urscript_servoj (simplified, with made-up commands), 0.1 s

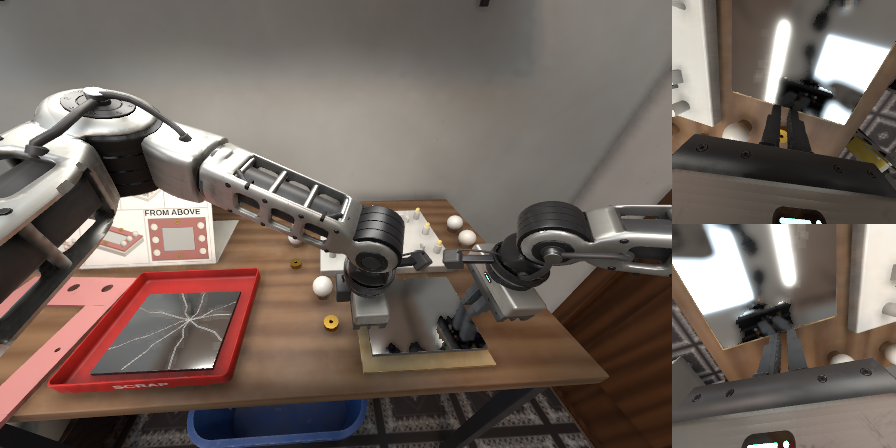R joints 112 56 -122 123 -97 66 -33, 405 -219 809, 19 3 -98, 97 16 20, 10. L joints 105 10 -110 109 87 -73 18, 373 -10 809, 20 3 -98, -97 -15 -20, 10. Torso joints 289. Base. Head 6 36. Camera 127 9 1179, 81 8 -58, 10 -100 0
right: servoj([1.9511, 0.9845, -2.1258, 2.1399, -1.6899, 1.1480, -0.5792])
right: rq_move(231)
left: servoj([1.8292, 0.1710, -1.9131, 1.9107, 1.5217, -1.2713, 0.3196])
left: rq_move(231)
set_torso([0.289])
set_base([0.000, 0.000, 0.0000])
set_head([0.1000, 0.6196])

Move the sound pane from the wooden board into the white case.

right: servoj([1.9487, 0.9787, -2.1191, 2.1451, -1.6857, 1.1447, -0.5675])
left: servoj([1.8245, 0.1672, -1.9051, 1.9045, 1.5166, -1.2611, 0.3144])
